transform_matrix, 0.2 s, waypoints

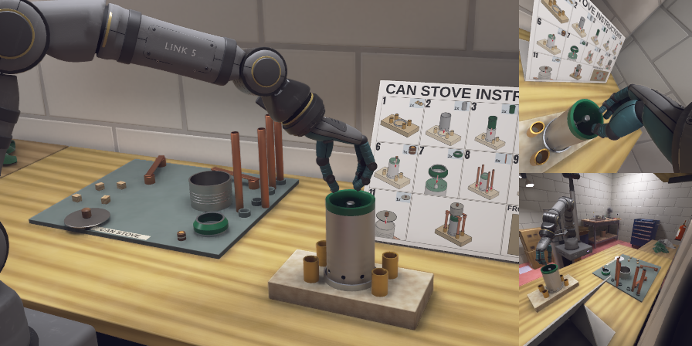R 447 -367 197, 5 -7 -100, 54 -84 9, 20, tips 12 21 105, 18 55 105, 3 53 105. Base. Camera -420 -670 573, 83 43 -36, 44 -90 -5
matrix: 0.842 0.537 0.050 0.447 0.540 -0.839 -0.074 -0.367 0.002 0.089 -0.996 0.197; gripper: 0.020; thumb: 0.012 0.021 0.105; index: 0.018 0.055 0.105; middle: 0.003 0.053 0.105
base: 0.000 0.000 0.000

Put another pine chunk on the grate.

matrix: 0.799 0.599 0.047 0.460 0.601 -0.797 -0.062 -0.305 0.000 0.077 -0.997 0.200; gripper: 0.029; thumb: 0.013 0.018 0.105; index: 0.018 0.060 0.106; middle: 0.003 0.060 0.106
